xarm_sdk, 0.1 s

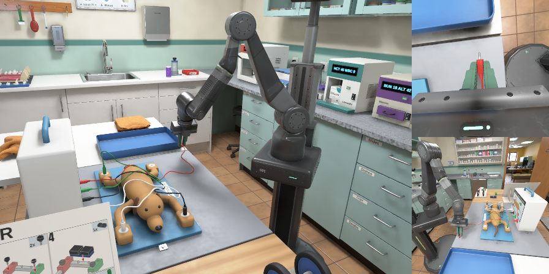R 222 -449 66, -21 -26 -94, -77 63 0, 11. Base. Camera 1307 224 583, -83 -42 -35, -46 89 2
arm.set_servo_cartesian([221.6, -449.2, 66.0, -179.8, -19.6, -129.3])
arm.set_gripper_position(86)
base.move(0.0, 0.0, 0.0)

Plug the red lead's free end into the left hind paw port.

arm.set_servo_cartesian([243.6, -449.7, 71.8, -180.1, -10.7, -133.0])
arm.set_gripper_position(1)
base.move(0.2, -0.1, 0.0)
